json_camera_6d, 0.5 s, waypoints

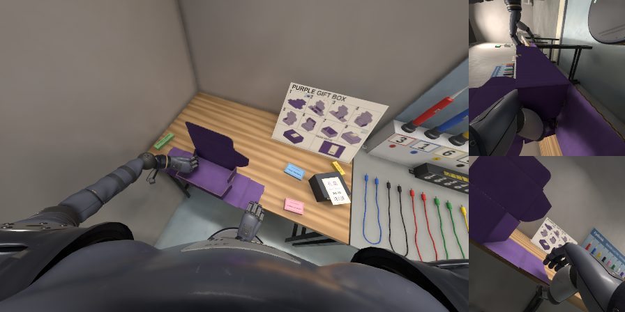R 73 235 684, 30 -18 94, 30 -91 -27, 40, tips 15 19 124, 21 75 125, 4 75 125, -13 75 122, -27 77 109. L -204 36 799, 36 -21 91, -88 -41 25, 0, tips 15 -36 123, 22 -50 126, 4 -47 124, -13 -47 122, -28 -49 110. Base. Head 5 59. Camera 723, 0 -52 -85
{"right": {"position": [0.073, 0.235, 0.684], "rotation": [-0.904, -0.367, 0.219, 0.304, -0.912, -0.274], "gripper": 0.040, "thumb": [0.015, 0.019, 0.124], "index": [0.021, 0.075, 0.125], "middle": [0.004, 0.075, 0.125], "ring": [-0.013, 0.075, 0.122], "little": [-0.027, 0.077, 0.109]}, "left": {"position": [-0.204, 0.036, 0.799], "rotation": [-0.323, 0.885, 0.337, -0.875, -0.415, 0.250], "gripper": 0.000, "thumb": [0.015, -0.036, 0.123], "index": [0.022, -0.050, 0.126], "middle": [0.004, -0.047, 0.124], "ring": [-0.013, -0.047, 0.122], "little": [-0.028, -0.049, 0.110]}, "base": [0.000, 0.000, 0.000], "head": [0.087, 1.027]}

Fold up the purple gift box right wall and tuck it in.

{"right": {"position": [0.079, 0.201, 0.661], "rotation": [-0.904, -0.365, 0.220, 0.304, -0.914, -0.269], "gripper": 0.040, "thumb": [0.015, 0.019, 0.124], "index": [0.021, 0.075, 0.125], "middle": [0.004, 0.075, 0.125], "ring": [-0.013, 0.075, 0.122], "little": [-0.027, 0.077, 0.109]}, "left": {"position": [-0.203, 0.041, 0.805], "rotation": [-0.321, 0.881, 0.346, -0.871, -0.418, 0.257], "gripper": 0.000, "thumb": [0.018, -0.059, 0.114], "index": [0.020, -0.037, 0.120], "middle": [0.004, -0.045, 0.122], "ring": [-0.013, -0.048, 0.122], "little": [-0.028, -0.049, 0.110]}, "base": [0.000, 0.000, 0.000], "head": [0.088, 1.026]}
